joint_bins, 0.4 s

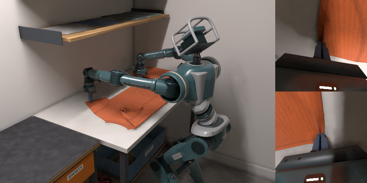R joints 101 20 -115 58 -70 78 -66, 598 -168 815, 0 -1 -100, 99 17 0, 4. L joints 98 31 -113 44 -71 81 -97, 621 340 815, 1 -1 -100, -95 30 -1, 3. Torso joints 255. Base. Camera -706 1413 1595, 59 -70 -39, -76 -65 1

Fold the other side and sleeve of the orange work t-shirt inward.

131 129 129 130 128 130 129 13 136 134 128 141 125 127 135 0 128 128 128 128
